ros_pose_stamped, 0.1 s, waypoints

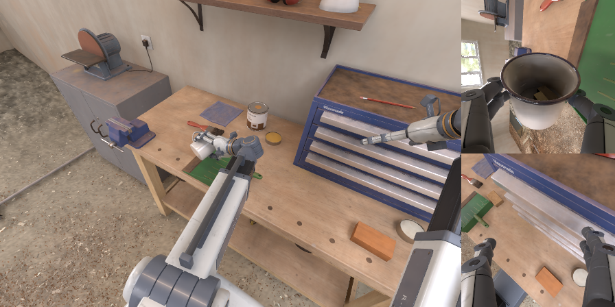R 651 -91 352, 43 41 -80, 64 -76 -5, 126, tips 0 -75 146, 12 74 147, -12 74 147. L 513 483 137, 1 89 -45, 7 -45 -89, 74, tips 0 48 146, 12 -43 147, -12 -44 147. Camera 29 44 769, 58 37 -72, 54 -84 0
right_pose: {position: {x: 0.6508, y: -0.0907, z: 0.3518}, orientation: {x: -0.895, y: -0.318, z: -0.285, w: 0.128}}
right_gripper: {position: 0.1261}
right_thumb: {thumb_x: 0.0000, thumb_y: -0.0749, thumb_z: 0.1456}
right_index: {index_x: 0.0115, index_y: 0.0736, index_z: 0.1467}
right_middle: {middle_x: -0.0115, middle_y: 0.0736, middle_z: 0.1467}
left_pose: {position: {x: 0.5134, y: 0.4831, z: 0.1374}, orientation: {x: -0.852, y: -0.028, z: -0.022, w: 0.523}}
left_gripper: {position: 0.0740}
left_thumb: {thumb_x: 0.0000, thumb_y: 0.0476, thumb_z: 0.1457}
left_index: {index_x: 0.0115, index_y: -0.0433, index_z: 0.1468}
left_middle: {middle_x: -0.0115, middle_y: -0.0438, middle_z: 0.1468}

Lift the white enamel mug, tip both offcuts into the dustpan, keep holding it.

right_pose: {position: {x: 0.6505, y: -0.0904, z: 0.3522}, orientation: {x: -0.895, y: -0.318, z: -0.286, w: 0.128}}
left_pose: {position: {x: 0.5136, y: 0.4830, z: 0.1376}, orientation: {x: -0.850, y: 0.058, z: 0.031, w: 0.522}}
left_gripper: {position: 0.0596}
left_thumb: {thumb_x: 0.0000, thumb_y: 0.0236, thumb_z: 0.1427}
left_index: {index_x: 0.0115, index_y: -0.0238, index_z: 0.1448}
left_middle: {middle_x: -0.0115, middle_y: -0.0244, middle_z: 0.1448}
